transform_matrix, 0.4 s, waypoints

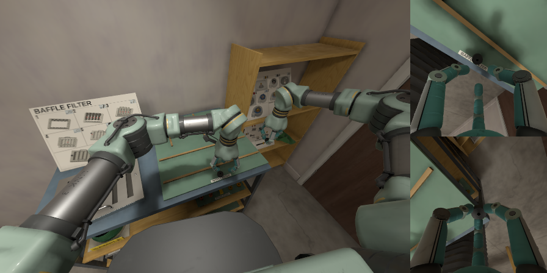R 532 -420 950, 0 0 -100, -86 -52 0, 22, tips 0 -19 146, 16 9 146, -16 9 146. L 421 -157 949, 0 0 -100, 97 -25 0, 40, tips 0 28 146, 24 -14 146, -24 -14 147. Base. Camera 108 -19 1432, 72 -13 -69, -18 -98 0
right matrix: 0.515 -0.857 0.003 0.532 -0.857 -0.515 -0.002 -0.420 0.003 -0.001 -1.000 0.950; gripper: 0.022; thumb: 0.000 -0.019 0.146; index: 0.016 0.009 0.146; middle: -0.016 0.009 0.146
left matrix: 0.252 0.968 0.002 0.421 0.968 -0.252 -0.001 -0.157 -0.001 0.003 -1.000 0.949; gripper: 0.040; thumb: 0.000 0.028 0.146; index: 0.024 -0.014 0.146; middle: -0.024 -0.014 0.147
base: 0.000 0.000 0.000

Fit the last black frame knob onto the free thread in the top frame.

right matrix: 0.719 -0.695 0.001 0.526 -0.695 -0.719 0.000 -0.384 0.000 -0.001 -1.000 0.951; gripper: 0.007; thumb: 0.000 -0.010 0.142; index: 0.004 0.001 0.139; middle: -0.004 0.003 0.141
left matrix: 0.243 0.970 0.001 0.427 0.970 -0.243 0.000 -0.144 0.000 0.001 -1.000 0.928
